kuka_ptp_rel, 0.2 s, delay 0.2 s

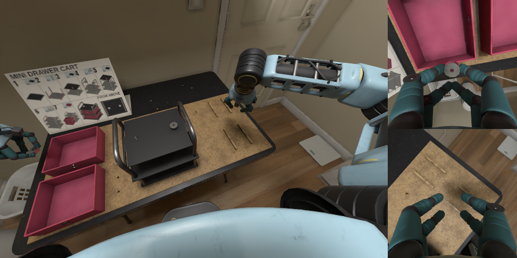R joints 102 61 -98 123 71 -94 -169, 471 -269 207, 32 -27 -91, -64 -77 0, 30, tips 18 -23 131, 19 23 131, -19 23 131, -19 -23 131. L joints 111 79 -118 77 95 -83 -6, 448 550 145, 1 0 -100, -100 4 0, 21, tips 19 18 131, 19 -19 131, -19 -6 130, -19 5 130. Torso joints 634. Base. Camera 124 -13 583, 57 -11 -82, -19 -98 0

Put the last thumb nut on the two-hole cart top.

R: GRIP(29.9)
L: PTP_REL {A1 1.17, A2 0.33, A3 2.08, A4 5.52, A5 -0.08, A6 -2.84, A7 -3.18}
L: GRIP(5.6)
